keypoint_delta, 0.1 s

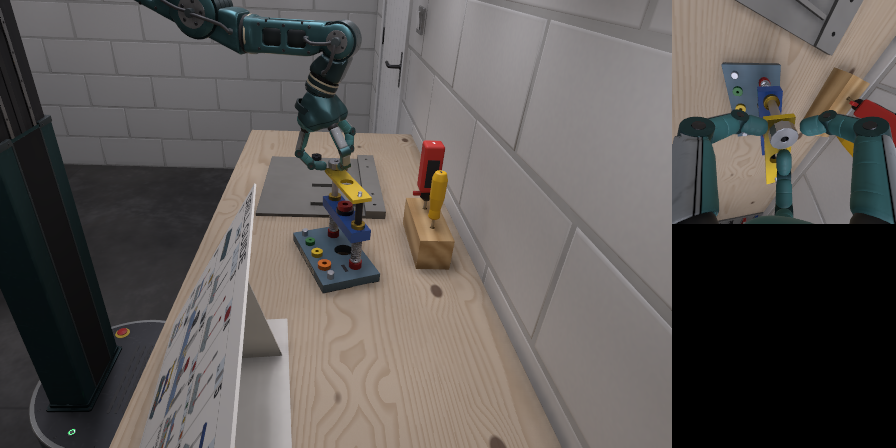R 16 362 849, 30 95 -3, 95 -30 -10, 40, tips 0 -29 137, 24 14 137, -25 14 136. Base. Camera 547, 2 51 86, 100 -4 0

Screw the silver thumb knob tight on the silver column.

R504500485500498509484502563t500500500i500500500m501500500 B500500500
